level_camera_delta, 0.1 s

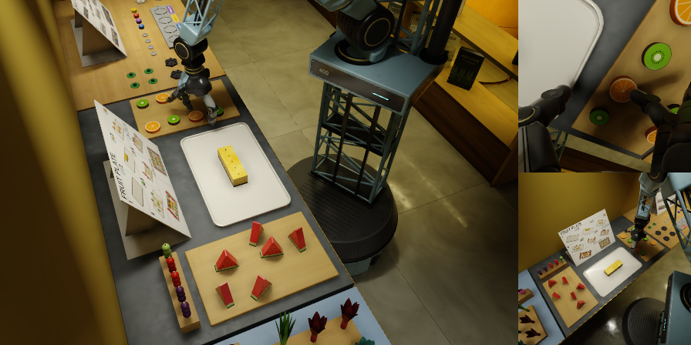R -215 1054 1224, -1 100 1, -77 -1 63, 87, tips 0 -62 176, 30 122 160, 0 48 178, -30 125 157. Base. Camera 1129, 0 75 66, 100 0 0

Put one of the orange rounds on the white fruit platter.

R483509530500513501489t500509500i500503497m500496500r500500500 B500500500
